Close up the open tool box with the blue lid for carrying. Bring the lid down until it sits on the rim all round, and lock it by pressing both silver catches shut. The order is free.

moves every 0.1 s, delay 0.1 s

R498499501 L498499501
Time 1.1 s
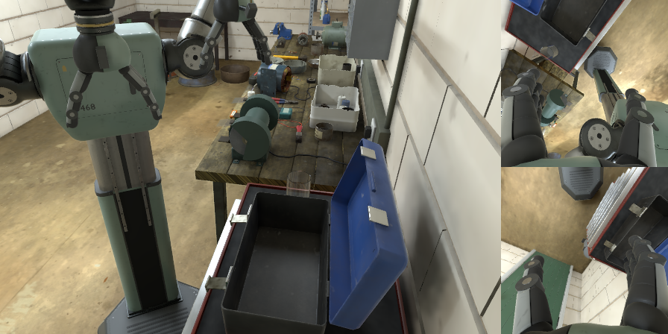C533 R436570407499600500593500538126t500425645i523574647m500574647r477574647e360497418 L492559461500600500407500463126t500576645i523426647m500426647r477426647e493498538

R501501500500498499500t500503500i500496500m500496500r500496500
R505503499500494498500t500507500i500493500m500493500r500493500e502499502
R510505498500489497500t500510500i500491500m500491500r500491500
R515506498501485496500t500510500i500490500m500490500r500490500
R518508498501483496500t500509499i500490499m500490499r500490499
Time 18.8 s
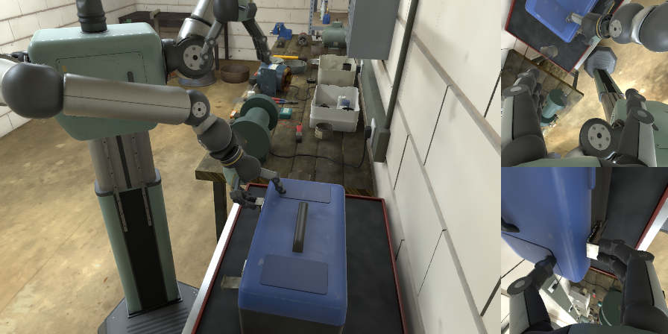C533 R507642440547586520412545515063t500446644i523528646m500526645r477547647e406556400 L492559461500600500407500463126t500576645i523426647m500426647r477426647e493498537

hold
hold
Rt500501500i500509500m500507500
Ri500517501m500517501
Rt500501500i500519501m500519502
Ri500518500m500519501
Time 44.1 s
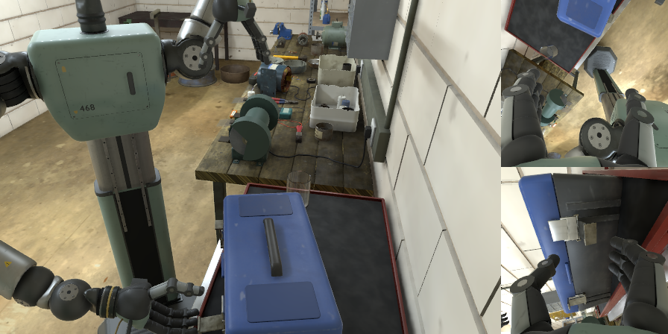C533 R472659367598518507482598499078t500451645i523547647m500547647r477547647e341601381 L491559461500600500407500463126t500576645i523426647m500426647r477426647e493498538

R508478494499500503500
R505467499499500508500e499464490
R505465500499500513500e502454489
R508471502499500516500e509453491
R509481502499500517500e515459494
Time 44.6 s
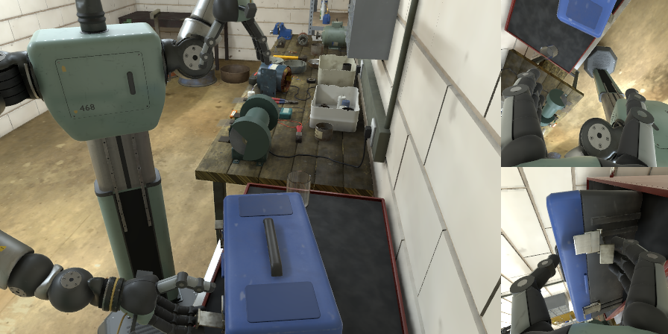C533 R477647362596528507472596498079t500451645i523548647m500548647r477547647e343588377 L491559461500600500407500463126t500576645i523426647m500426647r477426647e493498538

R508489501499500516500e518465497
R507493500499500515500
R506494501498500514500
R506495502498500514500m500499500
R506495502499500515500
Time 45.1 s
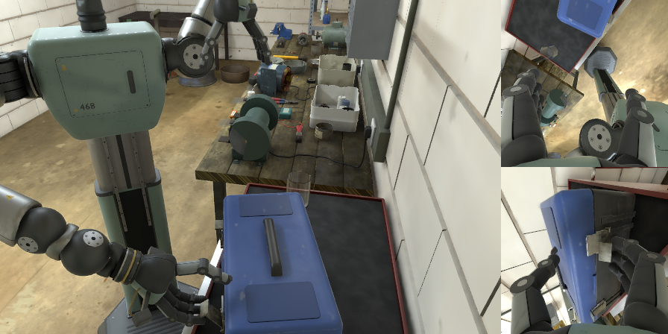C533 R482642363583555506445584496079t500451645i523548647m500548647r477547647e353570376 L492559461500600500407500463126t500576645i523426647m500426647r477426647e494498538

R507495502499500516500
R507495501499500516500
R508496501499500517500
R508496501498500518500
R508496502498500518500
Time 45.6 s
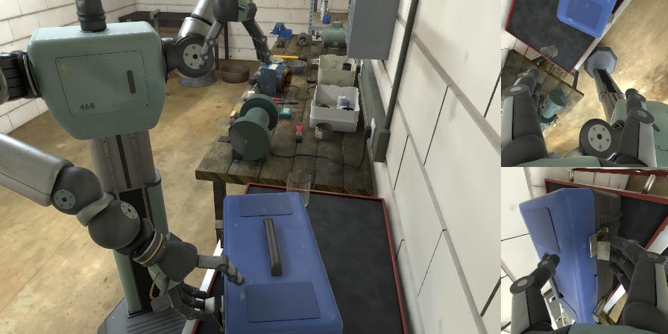C533 R486640363561579505421561495079t500451645i523548647m500548647r477547647e374555381 L492559461500600500407500463126t500576645i523426647m500426647r477426647e494498538

R507497502499500517500
R503503502499500511500
R499509501
R496508500
hold
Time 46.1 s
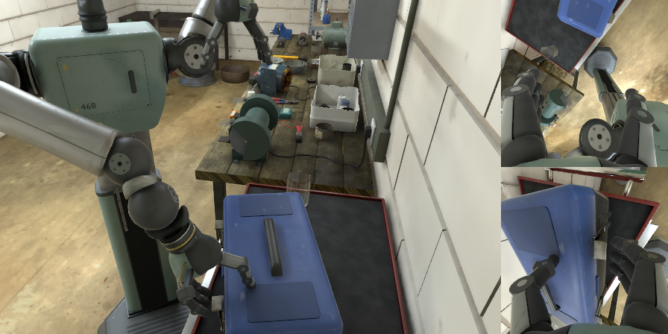C533 R488641363545589503411545493080t500450645i523548647m500547647r477547647e387552387 L492559461500600499407500463126t500576645i523426647m500426647r477426647e494498538

hold
Rt500506501
Rt500504501i500492500m500491500
Ri500484501m500485501
Rt500502500i500481499m500481498
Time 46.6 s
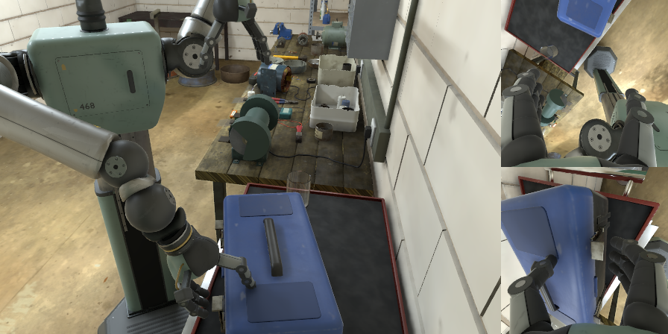C533 R488641363545589503411546493080t500447645i523546647m500545647r477547647e386552387 L492559461500600500407500463126t500576645i523426647m500426647r477426647e494498538

Ri500481497m500481497
Rt500519500i500481496m500481496
Rt500525501i500482496m500482496
Ri500482495m500482495
Ri500482495m500482495
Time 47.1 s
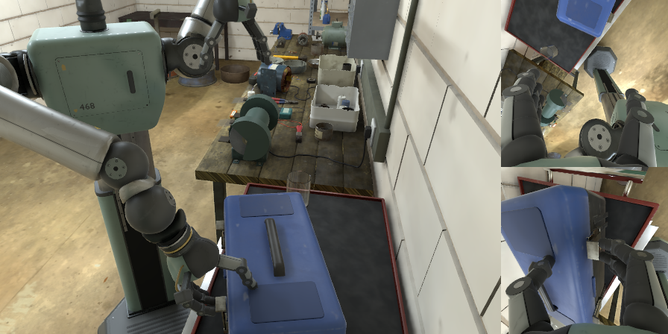C533 R488642363545589503411545494067t500444644i523529646m500529646r477547647e386552387 L492559461500600500407500463126t500576645i523426647m500426647r477426647e494498538

hold
Ri500485496m500485496
Rt500522500i500486496
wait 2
R500506506500501502500t500511501i500493498m500493498
R502507513500502502500t500501500i500499500m500499500
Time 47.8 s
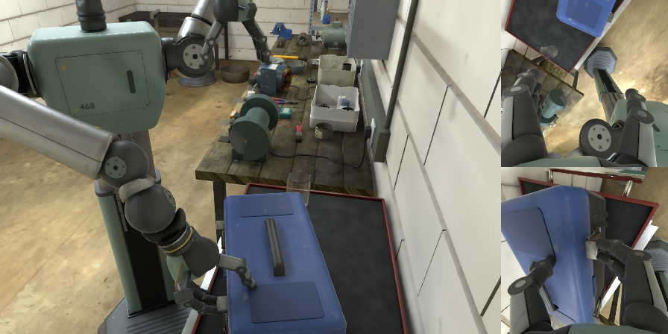C533 R488642363545589503411546494063t500446645i523526646m500526646r477547647e386552387 L492559461500600500407500463126t500576645i523426647m500426647r477426647e494498538

R505507522500503502500t500499500i500501500m500501500r500501500
R507507529501505502500
R508506533501506502500t500501501i500502500m500502500r500502500
R508505532500506502500t500502501i500502500m500502500r500502500
R506504525500504501500t500500501i500506500m500506500r500506500
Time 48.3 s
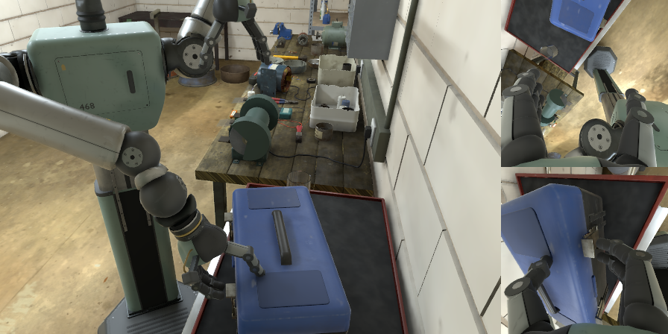C533 R491643373545589499411545502070t500439644i523526646m500527646r477548647e388552387 L491559461500600500407500463126t500576645i523426647m500426647r477426647e494498538

R503504517500502501500i500512501m500512501r500507500
R500504510t500503502i500515501m500514501r500505500
R499503505t500505502i500515501m500515501r500502500
Rt500507502i500513500m500512500r500499500
Rt500509502r500498500
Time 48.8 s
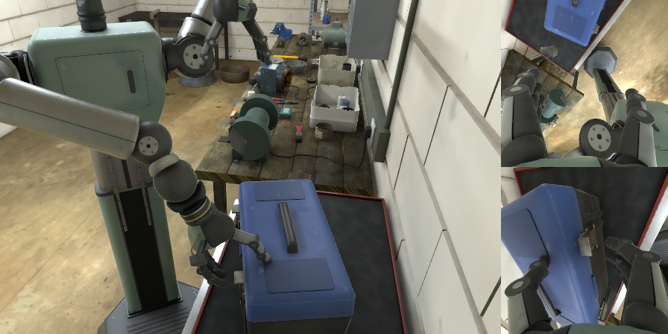C533 R493643380545589497411546506088t500436644i523542647m500542647r477554647e389552389 L492559461500600500407500463126t500576645i523426647m500426647r477426647e494498538

R498501502t500507502i500506500m500506500r500499500
R498488502501500502500t500502502i500507500m500507500r500504500
R498472502t500497501i500509500m500509500r500507500
R497459501t500490500i500511500m500511500r500510500e496475507
R493455501t500488500i500511500m500511500r500511500
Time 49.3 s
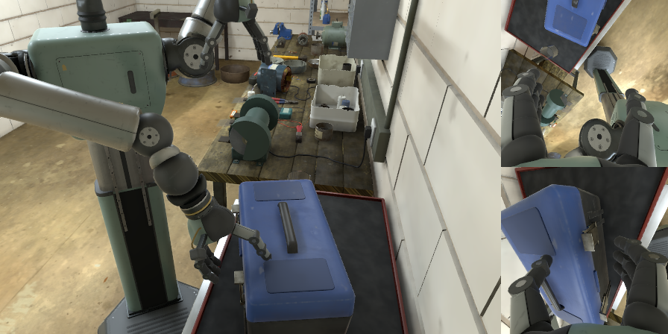C533 R494637381544590497410544506099t500438646i523554647m500554647r477557647e389548389 L492560461500600500407500463126t500576645i523426647m500426647r477426647e494498538

R483455501t500493501i500510500m500510500r500510500
R475458500t500494499r500505499
R472469498t500498499
R475480498t500499499r500499500
R484491499500500500500t500501500
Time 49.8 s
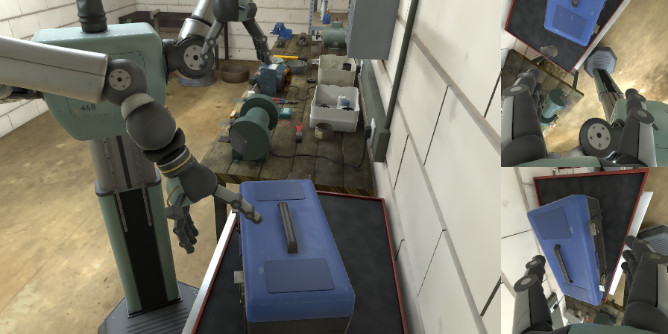C533 R485616380544590497410544506124t500427645i523568647m500568647r477569647e378534390 L491559461500600500407500463126t500576645i523426647m500426647r477426647e493498538

R494497501t500502500
Rt500502500
Rt500503500
R499499501
hold
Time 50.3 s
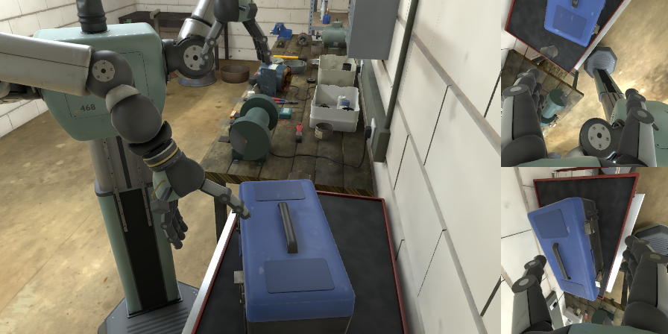C533 R481613380544590497410544506121t500429645i523568647m500568647r477568647e374533389 L492559461500600500407500463126t500576645i523426647m500426647r477426647e493498538

hold
hold
hold
hold
hold
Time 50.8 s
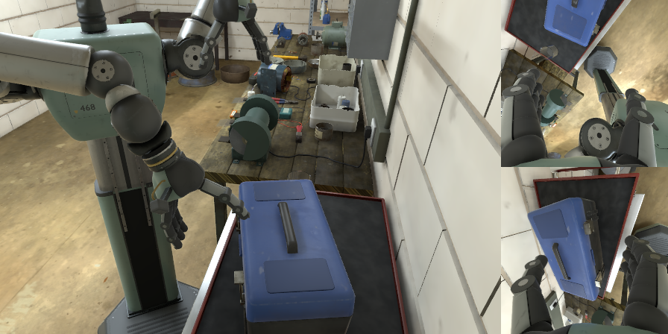C533 R481613380544590497410544506120t500431645i523568647m500568647r477568647e374533389 L492559461500600500407500463126t500576645i523426647m500426647r477426647e493498538

hold
hold
hold
hold
hold
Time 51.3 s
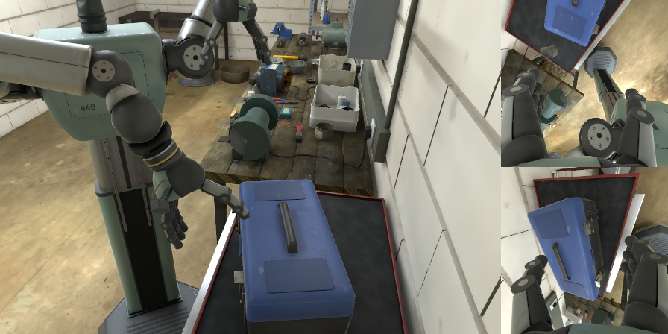C533 R481613380544590497410544506120t500431645i523568647m500568647r477568647e374533389 L492559461500600500407500463126t500576645i523426647m500426647r477426647e493498538

done
